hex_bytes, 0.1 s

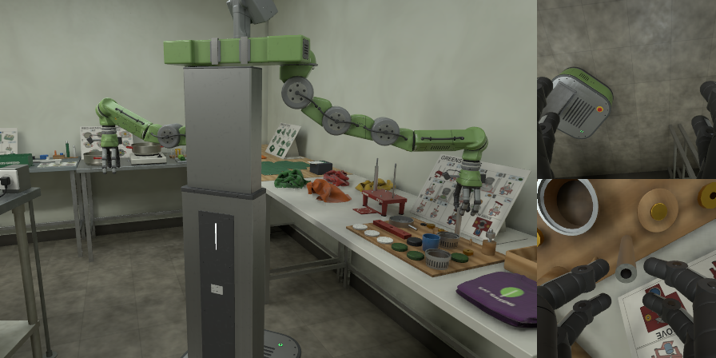R 712 406 1357, -1 100 0, 12 1 99, 30, tips 18 -23 146, 18 23 146, -18 23 146, -18 -23 146. L -677 327 1676, 0 100 0, -24 0 97, 126, tips 18 74 147, 18 -74 147, -18 -74 147, -18 74 147. Base. Camera 530, 0 22 98, 100 -1 0

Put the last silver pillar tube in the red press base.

80880084F800800800D1D8008008008007F38008007F380080080D800800800800800800800000800800800800800800800800800800800800800800800
